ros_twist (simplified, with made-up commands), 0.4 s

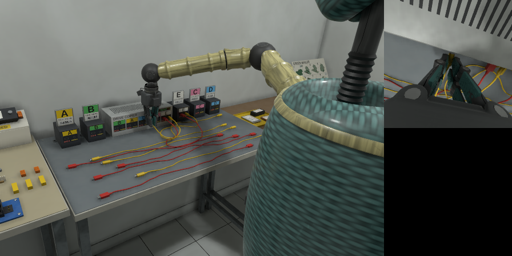R 775 -480 59, 0 0 -100, -49 -87 0, 11. Base. Camera 113 577 598, 36 -84 -41, -91 -42 6

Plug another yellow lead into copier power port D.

twist: {linear: {x: -0.001, y: 0.000, z: 0.000}, angular: {x: 0.00, y: 0.00, z: 0.00}}
gripper: {position: 0.000}
cmd_vel: {linear: {x: 0.000, y: 0.000}, angular: {z: 0.000}}
